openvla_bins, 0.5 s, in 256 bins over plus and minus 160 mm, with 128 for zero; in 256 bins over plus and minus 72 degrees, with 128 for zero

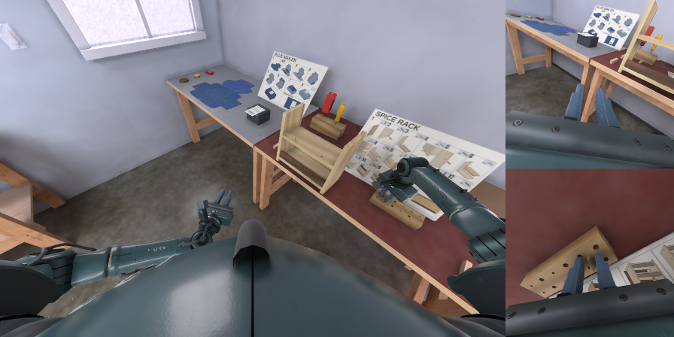R 553 118 704, 19 59 79, -35 -71 61, 20. L -102 97 650, 24 -59 77, 97 19 -16, 20. Base. Head 0 49. Camera 1431, 0 -66 -75

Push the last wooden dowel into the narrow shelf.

129 126 126 128 128 128 46 128 128 128 128 128 128 46 128 128 128 128 128
